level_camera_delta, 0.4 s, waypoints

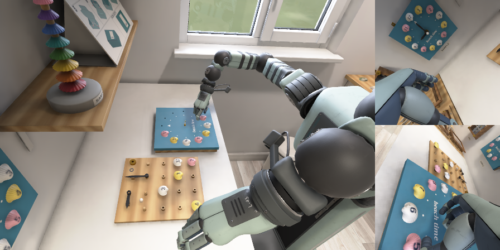R 104 606 730, 0 100 0, -48 0 -88, 31, tips 14 9 91, 13 68 92, 5 37 62, -8 34 55. L 65 338 126, 0 100 0, 98 0 19, 81, tips 13 10 103, 18 -89 104, 3 -89 105, -11 -90 102. Base. Camera 672, 4 67 74, 100 -7 0

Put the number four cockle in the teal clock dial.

R486483346500497500498t500501500i500500500m500500500r500500499 L500500499500500500500 B500500500
